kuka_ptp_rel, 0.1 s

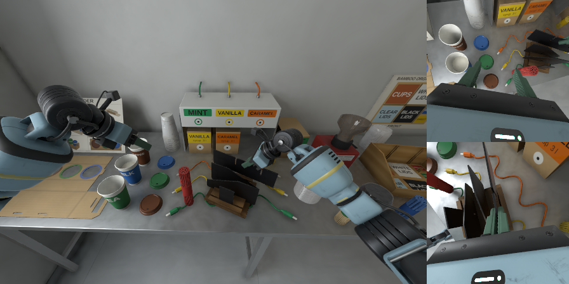R joints 65 26 -44 82 -115 75 -25, 597 -122 131, 28 49 -82, 87 -49 0, 4. L joints 69 47 -34 114 -117 93 21, 525 251 293, 51 -24 -83, -43 -90 0, 70. Torso joints 490. Base. Head 1 38. Camera 136 2 606, 79 2 -62, 2 -100 0

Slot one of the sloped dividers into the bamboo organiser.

R: PTP_REL {A1 -0.92, A2 2.38, A3 0.88, A4 5.17, A5 -1.51, A6 1.18, A7 6.02}
R: GRIP(3.7)
L: PTP_REL {A1 1.18, A2 -1.77, A3 -0.99, A4 -0.98, A5 1.30, A6 0.25, A7 -2.76}
L: GRIP(31.2)
